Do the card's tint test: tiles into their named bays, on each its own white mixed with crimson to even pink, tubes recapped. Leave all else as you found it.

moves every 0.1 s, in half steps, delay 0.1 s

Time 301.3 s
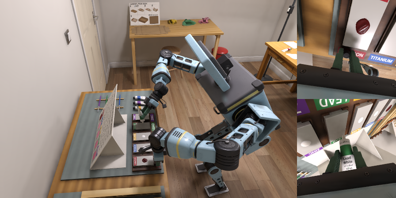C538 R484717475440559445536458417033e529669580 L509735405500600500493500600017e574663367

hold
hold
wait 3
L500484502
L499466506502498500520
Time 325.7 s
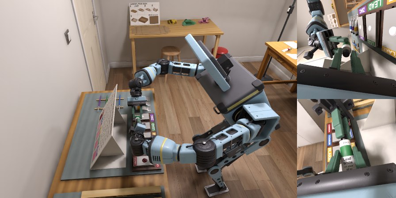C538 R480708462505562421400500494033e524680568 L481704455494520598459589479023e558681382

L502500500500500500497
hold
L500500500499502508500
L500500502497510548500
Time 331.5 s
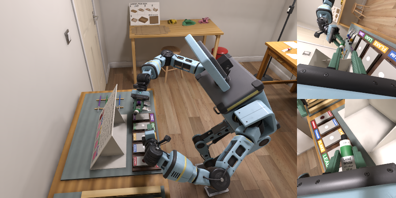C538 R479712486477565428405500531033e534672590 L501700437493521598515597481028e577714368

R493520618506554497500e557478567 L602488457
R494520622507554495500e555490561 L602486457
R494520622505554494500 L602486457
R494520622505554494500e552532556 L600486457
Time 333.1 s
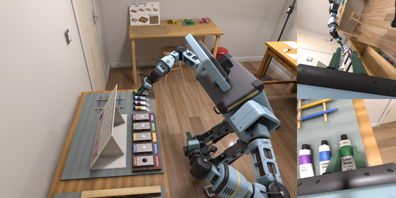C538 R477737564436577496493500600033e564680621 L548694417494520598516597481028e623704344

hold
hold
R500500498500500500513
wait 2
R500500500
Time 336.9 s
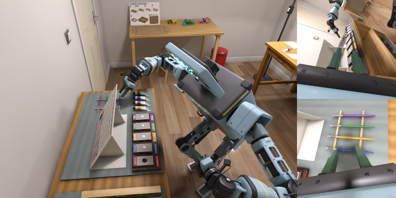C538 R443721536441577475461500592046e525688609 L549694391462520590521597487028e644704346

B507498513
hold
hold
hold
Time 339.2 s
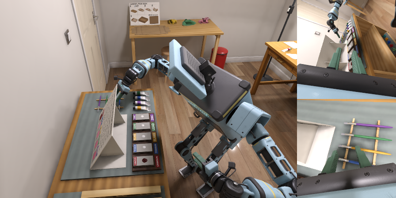C538 R437721526443577471455500589044e515688604 L550694386457520588521597489028e648704347

R505506512496454500497
R507506513496444502500
R509506515496440502497
R509506515496438502500
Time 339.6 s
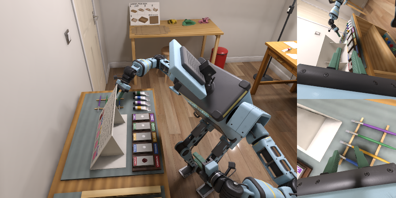C538 R438722528454576454430501572040e520690606 L550694386457520588521597489028e648704347

R509506517496436502497
R512506519496432502500
R514508519494432502497
R514512519494436502500
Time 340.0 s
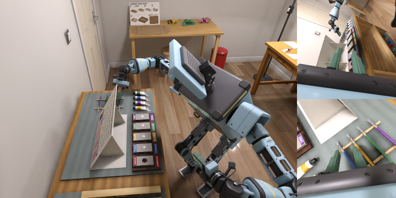C538 R441723532480573435405501531034e519690605 L550694386457520588521597489028e648704347

R511514515496448502497
R507518509498470502500
R502516504
R502508502500498500500
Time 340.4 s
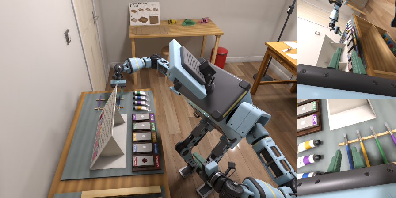C538 R443726535504571429400500495028e513688602 L550694386457520588522597489028e648704347

hold
hold
R500510496500500500497
R499522490500500500497
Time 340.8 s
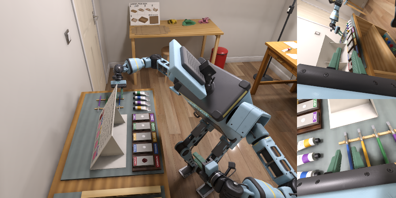C538 R443727536504571429400500494028e513688602 L550694386457520588521597489028e648704347

R499532486
R499538484
R499534484
R499524484
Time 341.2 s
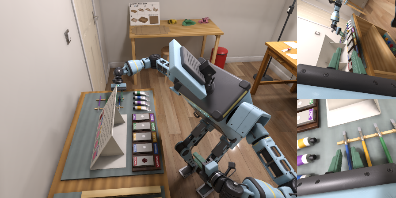C538 R443735532504571429400500494025e511687601 L550694386457520588521597489028e648704347

R501514488
R501508492
R500504496
hold
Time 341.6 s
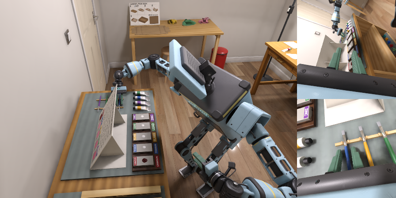C538 R443738530504571429400500494025e510687601 L550694386457520588521597489028e648704347

hold
R500500502500498500496
hold
R500500500500500500496
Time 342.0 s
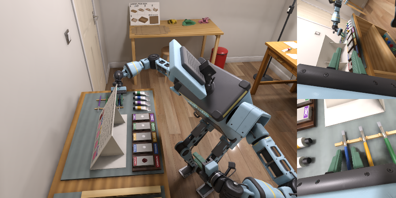C538 R443738530505571429400500493021e510687600 L550694386457520588521597489028e648704347

R500500500500500500496
R500500500
R500500500500500500496
R500500500500500500496
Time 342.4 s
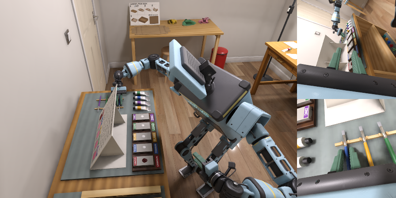C538 R443738530505571429400500493014e510687600 L550694386457520588521597489028e648704347

R500500500500500500496
R500500500500500500497
R500500500500500500497
hold
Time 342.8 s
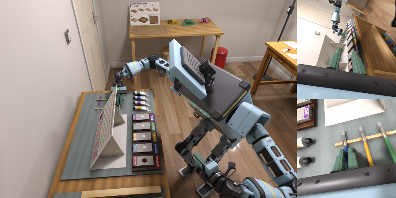C538 R443738530505571429400500493009e510687600 L550694386457520588521597489028e648704347

hold
hold
R500500500500500500497
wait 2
R500484500
R500464500
R506446500502502502500e510508503
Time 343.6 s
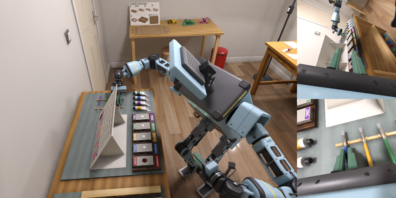C538 R443734530505571429400500493008e510687601 L550694386457520588521597489028e648704347

R520436496506500502500
R550438492516500501500
R577450488526500502500
R586462477534500503500
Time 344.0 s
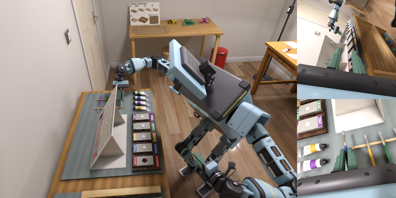C538 R450723529504576436400500494008e514688603 L550694386457520588521597489028e648704347

R580478468540500501500
R567492455544500500500
R554502446546500502500
R548504442548500504500
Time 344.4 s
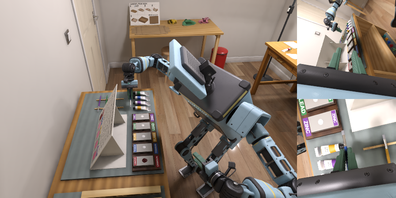C538 R467718521502593462400500494008e513686602 L550694386457520588521597489028e648704347

R545504440548500502500
R541500433540500501500e408450409
R536498421530500502500e416444398
R524492402518500501500e423448392
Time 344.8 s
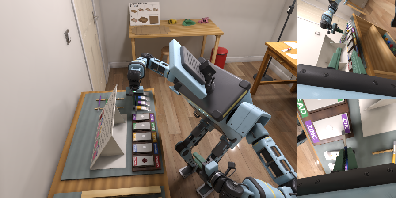C538 R476719506500600494400500493008e494677587 L550694386457520588521597488028e648704347

R515490386
R511488381
R511490381
R510488379
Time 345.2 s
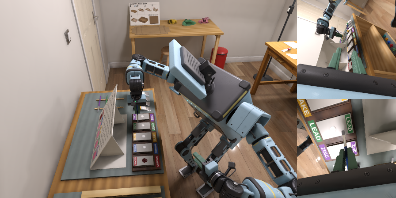C538 R479717482500600500400500494008e479667562 L550694386457520588521597488028e648704347

R510488379e479474381
R510488379e489476383
R511488381e499478384
R510490379
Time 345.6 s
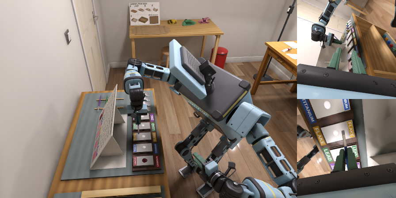C538 R482714456500600500400500494008e474662536 L550694386457520588522597488028e648704347

R509488381
R509490383
R509492387
R507506411
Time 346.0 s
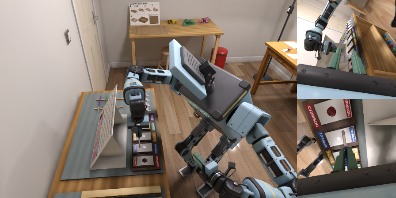C538 R484712430500600500400500494008e477660509 L550694386457520588522597488028e648704347

R503518440
R500526472
R497524492
R498514500
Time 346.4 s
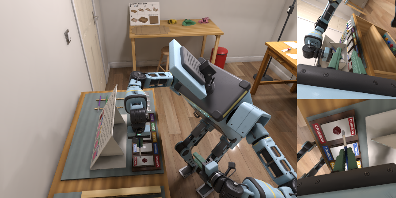C538 R485716418500600500400500494008e481663496 L550694386457520588521597489028e648704347

hold
hold
hold
R512504503
R526508504
